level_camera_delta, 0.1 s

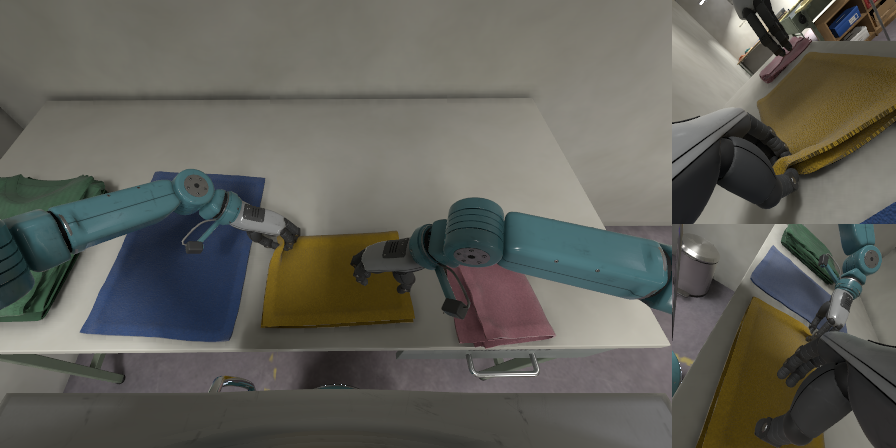R 86 538 219, 8 100 -3, -94 9 34, 52, tips 15 13 124, 21 80 125, 4 80 125. L -126 610 336, 16 99 1, -99 16 -3, 7, tips 17 -42 119, 20 -62 123, 4 -65 122. Base. Head 0 57. Camera 1425, 0 84 54, 100 0 0

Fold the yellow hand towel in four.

R500500500500500500501t500500500i500501500m500500500 L501501500500500498493t501490497i500511497m500505499 B500500500
